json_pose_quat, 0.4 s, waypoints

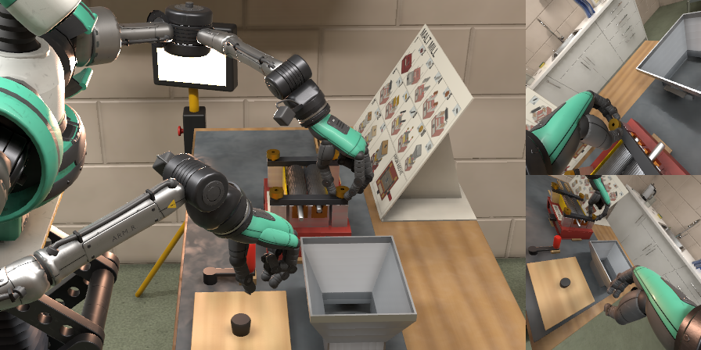R 414 -270 203, 0 0 -100, 82 57 0, 18, tips 15 31 124, 23 63 125, 6 64 125, -10 40 66, -21 39 60. L 569 67 145, 0 -1 -100, -95 31 0, 15, tips 16 -32 124, 23 -60 124, 6 -64 125, -10 -43 56, -22 -42 51. Base. Camera 385 -1152 858, 3 87 -49, 100 -4 0
{"right": {"position": [0.414, -0.270, 0.203], "rotation": [0.002, -0.466, -0.885, 0.000], "gripper": 0.018, "thumb": [0.015, 0.031, 0.124], "index": [0.023, 0.063, 0.125], "middle": [0.006, 0.064, 0.125], "ring": [-0.010, 0.040, 0.066], "little": [-0.021, 0.039, 0.060]}, "left": {"position": [0.569, 0.067, 0.145], "rotation": [0.005, 0.589, -0.808, 0.003], "gripper": 0.015, "thumb": [0.016, -0.032, 0.124], "index": [0.023, -0.060, 0.124], "middle": [0.006, -0.064, 0.125], "ring": [-0.010, -0.043, 0.056], "little": [-0.022, -0.042, 0.051]}, "base": [0.000, 0.000, 0.000]}

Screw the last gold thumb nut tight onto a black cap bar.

{"right": {"position": [0.414, -0.270, 0.204], "ring": [-0.010, 0.040, 0.065], "little": [-0.022, 0.039, 0.060]}, "left": {"position": [0.571, 0.069, 0.145], "rotation": [0.003, 0.495, -0.869, 0.004], "gripper": 0.001, "thumb": [0.013, -0.055, 0.115], "index": [0.022, -0.052, 0.122], "middle": [0.006, -0.052, 0.120]}}
